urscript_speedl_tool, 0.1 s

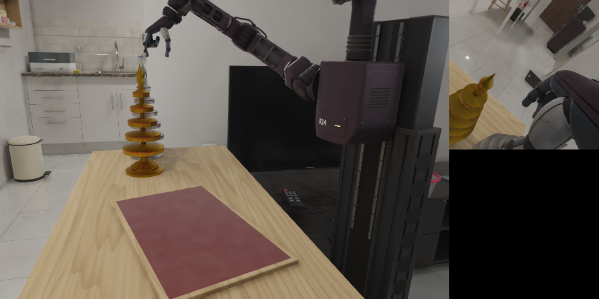R -218 -6 1110, 0 100 0, -96 0 -27, 33, tips 12 8 105, 13 71 105, 5 37 63, -9 34 56, -18 33 50. Base. Camera 372, 1 27 96, 100 -2 0

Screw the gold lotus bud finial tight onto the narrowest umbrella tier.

halt
